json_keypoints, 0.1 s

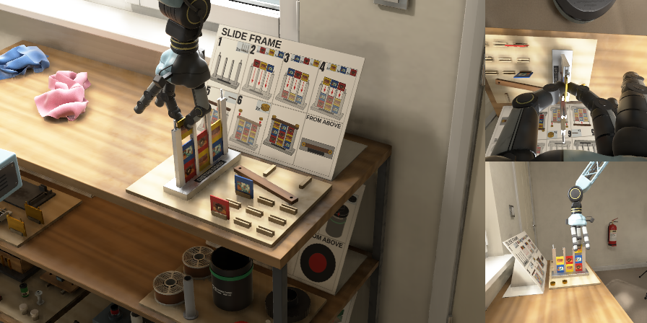R 544 -267 194, 1 9 -100, 10 99 9, 0, tips 0 -12 175, 30 108 170, 0 9 178, -30 97 176. Camera -780 -1179 1075, 73 42 -53, 48 -88 -3
{"arm": {"points": [543.3, -277.5, 313.6, 542.9, -276.7, 193.1, 545.0, -256.9, 194.9], "thumb": [0.0, -12.4, 175.4], "index": [30.3, 108.4, 170.1], "middle": [0.0, 8.5, 177.8], "ring": [-30.3, 97.1, 175.8]}}

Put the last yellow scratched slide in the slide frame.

{"arm": {"points": [543.2, -277.4, 301.4, 543.0, -276.8, 181.0, 545.1, -257.0, 182.8], "thumb": [0.0, -4.5, 172.1], "index": [30.3, 108.6, 170.2], "middle": [0.0, -5.5, 171.4], "ring": [-30.3, 96.7, 176.0]}}
